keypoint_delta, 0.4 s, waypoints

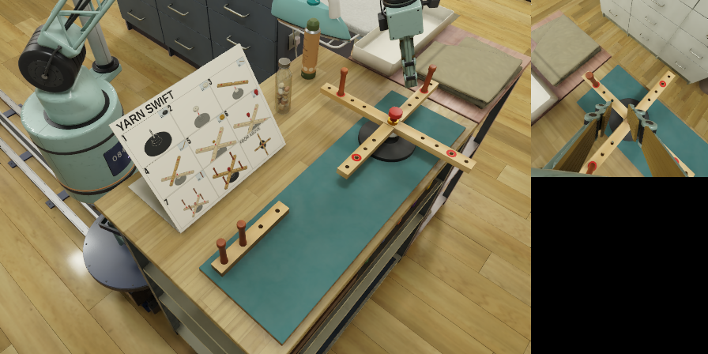R 409 755 962, 33 94 -2, -10 1 -100, 39. Base. Camera 995, 0 79 62, 100 0 0

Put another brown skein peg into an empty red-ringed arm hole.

R390505400500503497490501489 B500500500
